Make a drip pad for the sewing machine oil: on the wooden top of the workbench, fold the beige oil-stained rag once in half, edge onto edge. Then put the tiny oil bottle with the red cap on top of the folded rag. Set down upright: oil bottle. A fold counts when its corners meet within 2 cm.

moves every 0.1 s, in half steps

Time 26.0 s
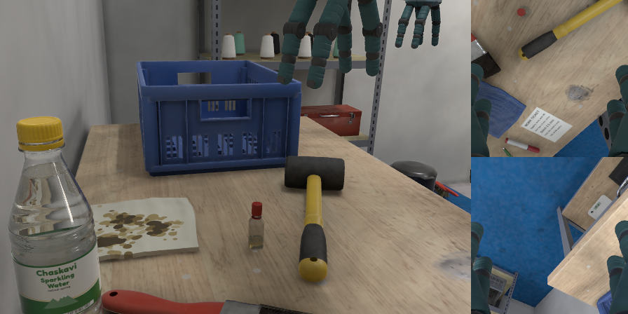C519 R614515512500600500433500426112t519434631i519566631m481566631r481434631e690471506 L533515372500600500567500574112t519566631i519434631m481434631r481566631e570464305

R503500499 L503498499
R503504499 L503502499
R503514499e498516499 L503514499e499514502
R503530499e498532499 L503532497e499532502
R503548499e498550499 L503550497e500550500
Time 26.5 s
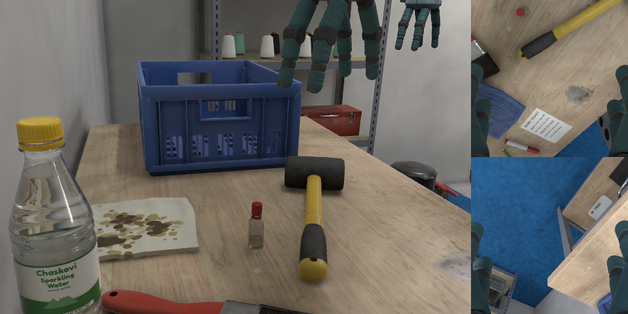C519 R614517512500600500433500426112t519434631i519566631m481566631r481434631e690473506 L533517372500600500567500574112t519566631i519434631m481434631r481566631e570465305

R503564499e499560502 L503564497e498560499
R503564499e499560502 L503564499e497558501
R503560499e499556502 L503558499e497556501
R503554499e498552499 L503554499e499552502
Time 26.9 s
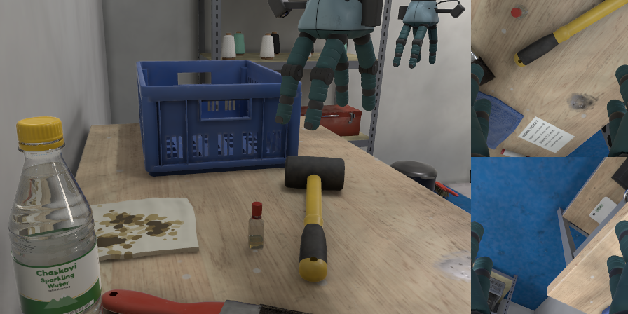C519 R614527512500600500433500426112t519434631i519566631m481566631r481434631e690482506 L533527372500600500567500574112t519566631i519434631m481434631r481566631e570474305

R503554499e498556499 L503554499e499556502
R503558499e498560499 L503558499e499558502
R503558499e497562501 L503558499e499560502
R502558501e498560499 L503556499e499560502
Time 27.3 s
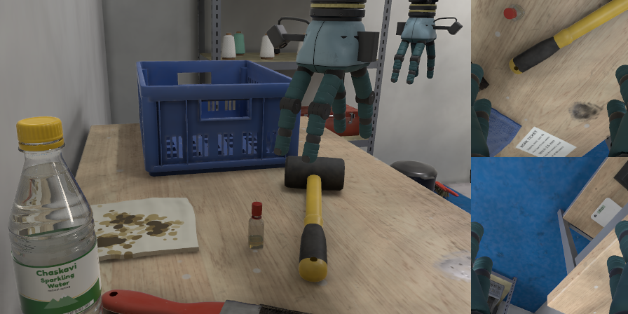C519 R614535512500600500433500426112t519434631i519566631m481566631r481434631e690491506 L533535372500600500567500574112t519566631i519434631m481434631r481566631e570484305

R502552501e498558499 L503550499e499558502
R503540499e496548498 L503538497e499548502
Re498532499 L503522497
hold
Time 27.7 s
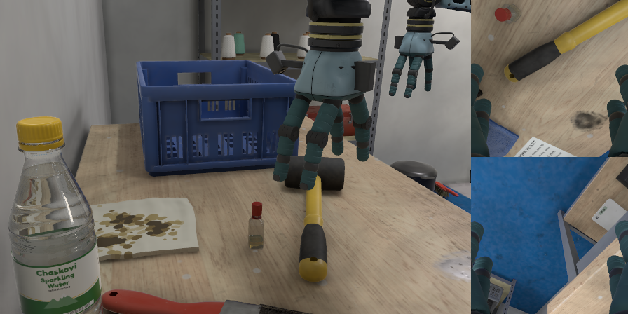C519 R614544512500600500433500426112t519434631i519566631m481566631r481434631e690499506 L533544372500600500567500574112t519566631i519434631m481434631r481566631e570492305

R503502499
hold
hold
L495502502500502500500t500488500i500512500m500512500r500488500
L488502503500506500500
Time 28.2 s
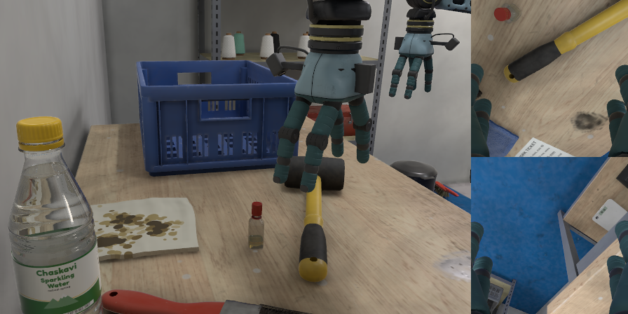C519 R614544512500600500433500426112t519434631i519566631m481566631r481434631e690500506 L533544372500600500567500574112t519564631i519436631m481436631r481564631e570492305

L479504508500510500500t500489500i500511500m500511500r500489500
L472504509500512500500t500489499i500510499m500510499r500490499
L466504513500516500500t500489500i500511500m500511500r500489500
L460504515502518501500t500489500i500511500m500511500r500489500
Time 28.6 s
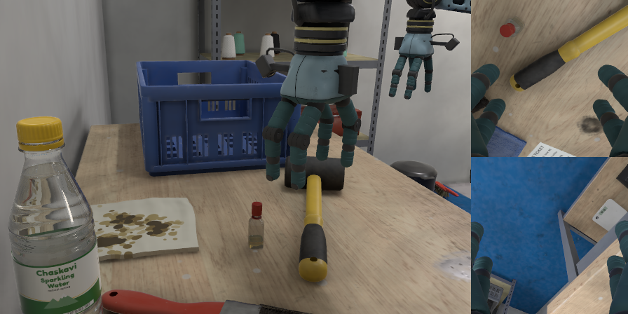C519 R614544512500600500433500426112t519434631i519566631m481566631r481434631e690500506 L528545374501600500571500570082t519548631i519450631m481450631r481550631e568491308

L455504517502520501500t500488500i500512500m500512500r500488500
L450506519501522503500t500488500i500512500m500512500r500488500
L447506520499522502500t500488500i500511500m500511500r500489500
L446506522501524503500t500488500i500512500m500512500r500488500
